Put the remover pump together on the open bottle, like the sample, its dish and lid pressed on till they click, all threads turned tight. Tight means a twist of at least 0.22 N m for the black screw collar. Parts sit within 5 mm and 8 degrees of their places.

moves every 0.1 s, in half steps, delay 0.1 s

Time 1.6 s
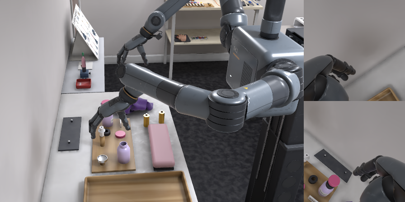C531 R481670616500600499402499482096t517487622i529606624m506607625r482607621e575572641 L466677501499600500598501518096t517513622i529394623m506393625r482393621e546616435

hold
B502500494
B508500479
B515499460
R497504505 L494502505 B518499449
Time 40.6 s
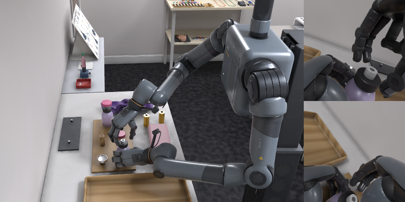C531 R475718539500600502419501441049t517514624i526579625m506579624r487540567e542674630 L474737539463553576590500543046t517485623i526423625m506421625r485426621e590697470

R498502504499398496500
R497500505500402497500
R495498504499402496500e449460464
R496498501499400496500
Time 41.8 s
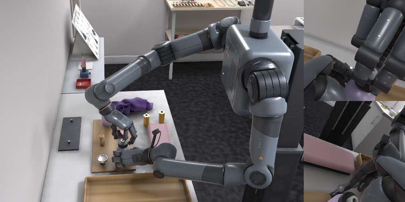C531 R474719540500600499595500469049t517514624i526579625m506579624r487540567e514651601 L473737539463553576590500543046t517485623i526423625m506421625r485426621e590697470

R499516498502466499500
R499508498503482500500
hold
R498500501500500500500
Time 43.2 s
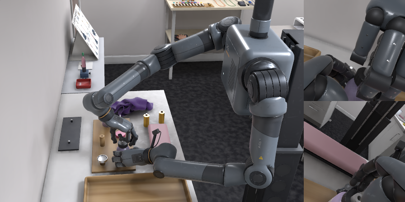C531 R474722540500600500600500492049t517514624i526579625m506579624r487540567e514651591 L474737539463553576590501543046t517485623i526423625m506421625r485426621e590697470

Rt501510499i500495499m500496499r500500499
Rt502521495i499491498m500491497r500500497
R498500501500506500500t503533488i499485495m500485494
R501502502500542500500t504534487i499483495m500482494r500500497e501504543
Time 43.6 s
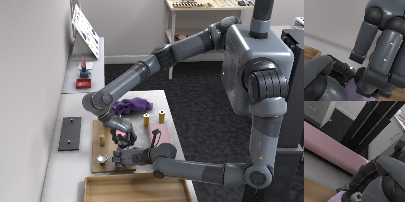C531 R473722540500600500600500492034t517522623i526572624m506574624r487540566e514651591 L473737539463553576590501543046t517485623i526423625m506421625r485426621e590697470

R504502499501582502500t504535487i498481495m500479493r500500497
R506502501500602503500r500500497
R504504499497606502500r500500497e531526613
R503504498496604501500t504533488i499484496m500482494r500500497
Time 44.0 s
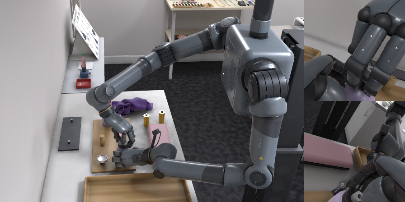C531 R474722540499600501583501445031t516524623i526570624m506573624r487540562e516654606 L474737539463553576590501543046t517485623i526423625m506421625r485426621e590697470

R502502496498604501500t503529490i499486496m500484495
R500504497498604501500t503526492i499488497m500486496r500501497
R500504497498600501500t503523493i499489497m500487496
R500502497498598501500t502522494i499490498m500488497 Li499519496m500511497r499503499
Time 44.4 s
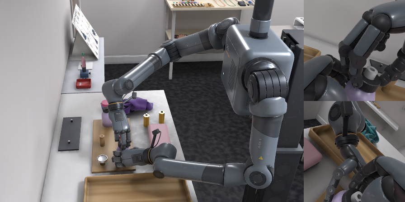C531 R474722540500600501520501402032t516523623i526570624m506573624r487541559e525658626 L473737539463553576590501543046t517485623i526423625m506421625r485426621e590697470

R500502497497594502500t502521494r500501499
R499502496498596504500i499490498
R499500496500602503500r500501499
R499500496500604503500t503523493i499489497m500486495
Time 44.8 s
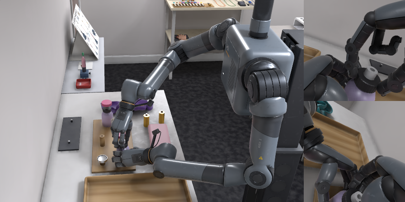C531 R475723539501600500450501414032t516523623i526570624m506574625r487542557e536665634 L473737539463553576590501543046t517485623i526423625m506421624r485426621e590697470

R498500497501604504500t503524493i499488497m500485495
R496498498501604504500t503525493e530564428
R496498498500606503500t504526492i499487497m500484495
R497498500502598503500
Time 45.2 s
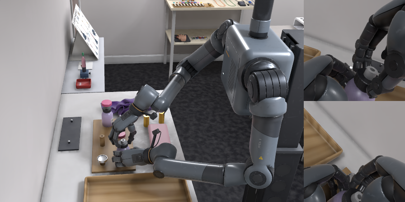C531 R474723539501600499403501474032t516524623i526570624m506574625r486542556e545681623 L474737539463553577590501543046t517485623i526423625m506421624r485426621e590697470

R497496500502586503500e500526413
R497496500501576502500
R498496501503572500500t504525493i499488497m500485495 Li499519496r499502500
R500496503503566500500
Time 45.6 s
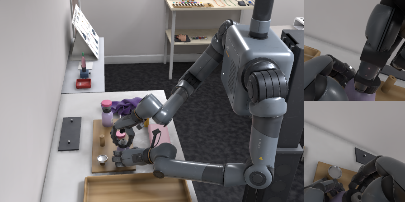C531 R474723539500600499408501539032t515524623i526570625m506574625r486542556e547688605 L474737539463553577590501543046t517485623i526423625m506421624r485426621e590697470

R500498503503564500500t507523494i499490497m500485495
R501498502503548500500t508522494e492494451 Lt505466491i499518496r499503499
Rt508520494i500494498m500486495 Li499518496r499504499
Rt509520495 Li499517496r499504499
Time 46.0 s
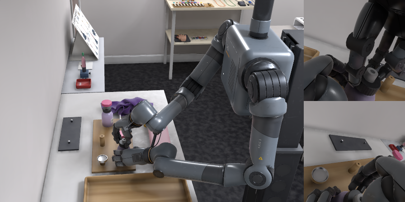C531 R473723539500600499433500574031t513524623i525567624m506574625r486542556e546688591 L474736539464553577591501542046t514485623i526424625m506421624r485425621e590697470

Lt507466491i499517496r499503500
Rt509523493i499493498m500484494 Li499517496r499503500
R500500503502514499500 Li499517496r499503500
R500500503502528499500t508524492i499492498 Lt507465491i499517496r499503499
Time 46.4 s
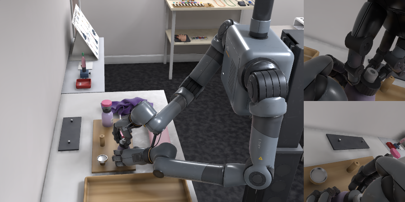C531 R473723539500600500434500575030t514524623i525567624m506574625r486542556e545688591 L474736539464553577591501542046t515485623i526424625m506421624r485425621e590697469

R500498503500526500500t509525492m500483494 Li499517496r499503499
Li499517496m500510498r499503499
R502500503t504523493i499492498m500480493 Li499517496r499502500
Rt503522494m500480494 Lt507465491i499517496r499502500
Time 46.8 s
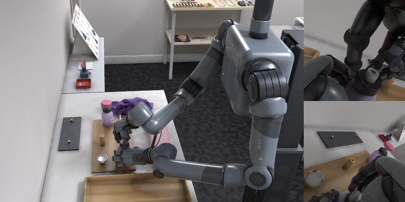C531 R473723539500600499445501584026t519527622i525565623m506574625r486542556e545687586 L474736539464553577591501542046t515486623i526424624m506422624r485426621e590697469

Rt502520495i499494499m500482495 L496510495500496497500t507468493i499515497m500508499r499501500
R502500503502480499500t501509498i500498499m500492498 L496506495t503485498i500507499m500504499r499501500
R504500502503448498500t501500500i500501500m500501500 L496504495t500501500i500499500m500499500r500500499
R505500503503450498500t500500499i500502499m500502499 L496502498r500499500
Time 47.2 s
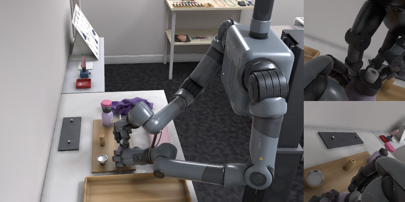C531 R473723539499600499440500580027t518526623i525565624m506574625r486542556e545687588 L474736539463553577591501542047t516486623i526424624m506422624r485426621e590697470

R502500503502476499500t499499499i500502500m500502499 Lt499501500i500498500m500497500r500497500
Rt499499499i500502500m500502499 Lt499500500i500497500m500497500r500497500
Rt499496500i500504500m500504500 Lt499502499i500496500m500496500r500496500
R500484497t498487501i501511501m500509500r500499505 Lt500507499i501490500m500491500r499489500
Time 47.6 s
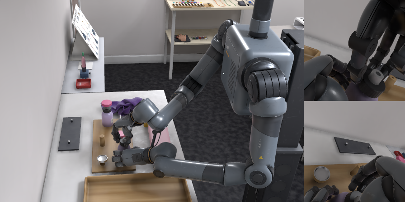C531 R473722539500600500424500565031t519525622i525567623m506576624r486542556e546688595 L474737539463553576590500543052t516490623i526423624m506420624r485425621e591698471

R499462498i501511501m500507500r500497506 L500498500t501511499i501488500m500488500r499486501
R475456497500484500500i501509501m500503500r500497507e473482508 L505488493t501507500m500492500e512498503
R441466493500466500500i500505500m500499500r500499506e459472519 L512474483t501502501e525498503
R419498488500458500500m500498500e457470516 L516462469e536496497
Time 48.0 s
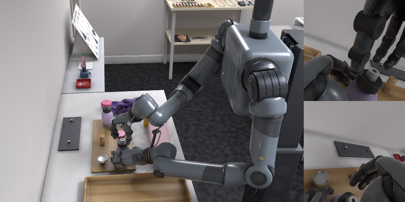C531 R471716539500600500421500561052t518513623i526579625m506584624r487540562e543686595 L474736538463553576590500543073t516499623i527411625m506409624r484411621e592697471

R412536485500462500500m500498500r500501503e454464516 L519452459
R427548489500472500500e460466514 L522450444500502500500
R447538494498480501500e474476505 L524454427501504502500
R472522497498488501500 L521464414504506502500
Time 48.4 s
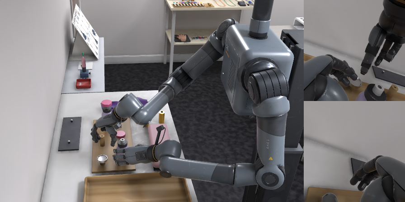C531 R454721536501600501408500538054t517512623i527581624m506582624r487540566e533679598 L478726529463553576590500543072t516498624i528409624m506409624r484409621e599696466

R492510499 L521472407504508502500
L520480405503508500500
R500502500 L517482412503508500500
L513484429503506500500
